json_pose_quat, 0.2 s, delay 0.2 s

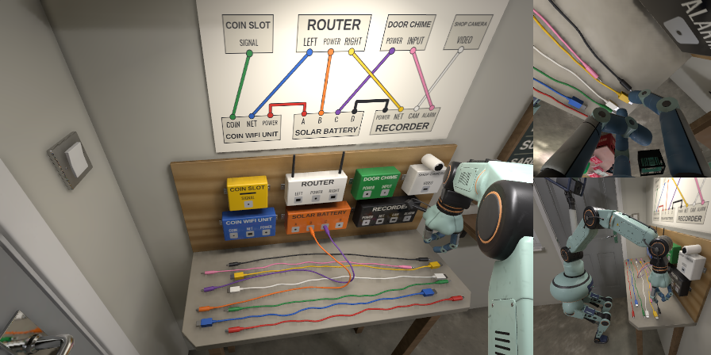R 496 -363 843, 1 -5 -100, 15 -99 5, 29, tips 0 29 102, 17 9 147, -17 9 146. Base. Head -8 34. Camera 69 198 1428, 82 -11 -56, -13 -99 0
{"arm": {"position": [0.496, -0.363, 0.843], "rotation": [0.025, 0.997, 0.077, 0.005], "gripper": 0.029, "thumb": [0.000, 0.029, 0.102], "index": [0.017, 0.009, 0.147], "middle": [-0.017, 0.009, 0.146]}, "base": [0.000, 0.000, 0.000], "head": [-0.132, 0.595]}

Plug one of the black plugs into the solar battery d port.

{"arm": {"position": [0.488, -0.371, 0.843], "rotation": [0.024, 0.997, 0.077, 0.004], "index": [0.018, 0.010, 0.147]}, "head": [-0.131, 0.597]}
